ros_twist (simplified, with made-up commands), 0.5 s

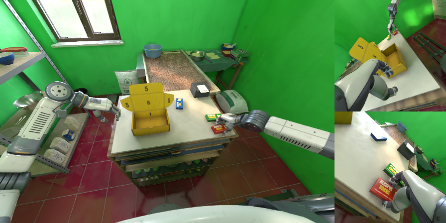R 470 -390 28, 3 0 -100, 100 9 3, 45, tips 15 15 124, 23 75 125, 6 74 125, -10 40 59, -22 41 53. L 530 211 142, 2 -10 -99, -16 98 -10, 36, tips 15 -21 124, 23 -72 125, 6 -73 125, -10 -40 66, -21 -39 60. Base. Head -9 46. Camera 129 -12 572, 69 -10 -72, -15 -99 0

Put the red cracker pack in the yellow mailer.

right_twist: {linear: {x: 0.008, y: 0.041, z: 0.139}, angular: {x: 0.00, y: 0.00, z: 0.00}}
right_gripper: {position: 0.030}
right_thumb: {thumb_x: 0.000, thumb_y: 0.000, thumb_z: 0.000}
right_index: {index_x: 0.000, index_y: 0.000, index_z: 0.000}
right_middle: {middle_x: 0.000, middle_y: 0.000, middle_z: 0.000}
right_ring: {ring_x: -0.002, ring_y: 0.003, ring_z: -0.003}
right_little: {little_x: -0.001, little_y: 0.003, little_z: -0.004}
left_twist: {linear: {x: 0.000, y: 0.000, z: 0.000}, angular: {x: 0.00, y: 0.00, z: 0.00}}
left_gripper: {position: 0.036}
left_thumb: {thumb_x: 0.000, thumb_y: 0.000, thumb_z: 0.000}
left_index: {index_x: 0.000, index_y: 0.000, index_z: 0.000}
left_middle: {middle_x: 0.000, middle_y: 0.000, middle_z: 0.000}
left_ring: {ring_x: 0.000, ring_y: 0.000, ring_z: 0.000}
left_little: {little_x: 0.000, little_y: 0.000, little_z: 0.000}
cmd_vel: {linear: {x: 0.000, y: 0.000}, angular: {z: 0.000}}
head: {pan: 0.00, tilt: 0.00}
